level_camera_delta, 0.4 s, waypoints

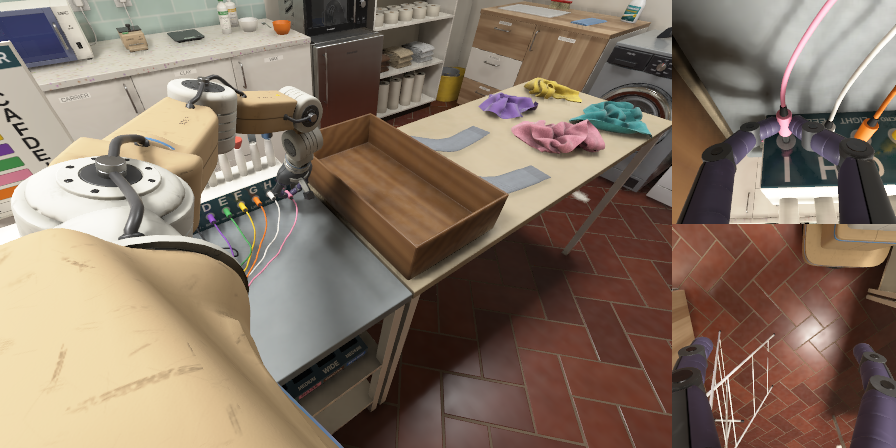R 495 338 -186, 0 100 0, -57 0 82, 126, tips 0 -74 146, 0 74 147. L -130 542 683, -25 89 38, -83 0 -56, 6, tips 0 12 145, 0 -10 146. Base. Head 55 44. Camera 590, 0 70 72, 100 0 0

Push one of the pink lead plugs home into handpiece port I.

R500500500500500500500t500500500 L499500501500500500511t500506501i500494501 B500500500 E499500
